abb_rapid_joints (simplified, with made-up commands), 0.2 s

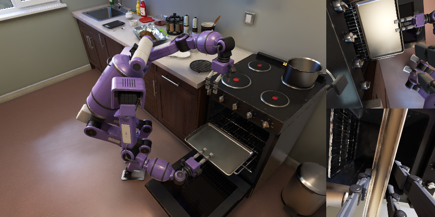R joints 28 22 28 82 118 -61 -11, 587 -311 572, 78 63 0, 0 0 100, 36. L joints 153 25 -79 51 -71 105 10, 642 -164 1019, 0 0 -100, -79 -62 0, 128. Torso joints 216. Camera 340 -1138 1708, -2 76 -65, 100 -1 -5
T_ROB_R: MoveAbsJ [28.3,22.4,28.4,81.5,117.8,-60.9,-10.9], v10, fine, tool0;
T_ROB_R: g_MoveTo 35.8;
T_ROB_L: MoveAbsJ [153.1,25.0,-78.5,51.5,-71.1,104.7,10.5], v10, fine, tool0;
T_ROB_L: g_MoveTo 128.0;
Set_torso [216.5];

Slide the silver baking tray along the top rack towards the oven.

T_ROB_R: MoveAbsJ [26.3,23.6,27.7,84.4,116.0,-59.2,-7.9], v60, fine, tool0;
T_ROB_L: MoveAbsJ [153.2,25.0,-78.5,51.5,-71.1,104.7,10.5], v10, fine, tool0;
